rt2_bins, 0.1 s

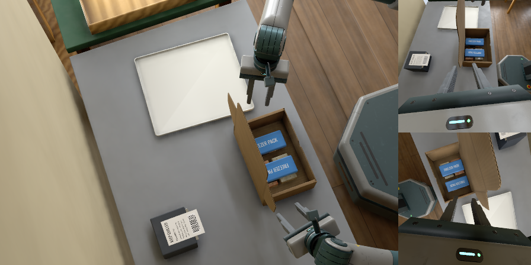R 687 -122 236, 14 18 -97, 89 -46 4, 41. L 733 223 242, 7 -63 -77, -98 -17 5, 47. Base. Camera 1026 498 1850, -8 -34 -94, -94 34 -4

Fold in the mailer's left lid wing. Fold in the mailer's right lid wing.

0 140 120 133 125 131 148 173 132 126 129 141 127 121 175 128 128 128
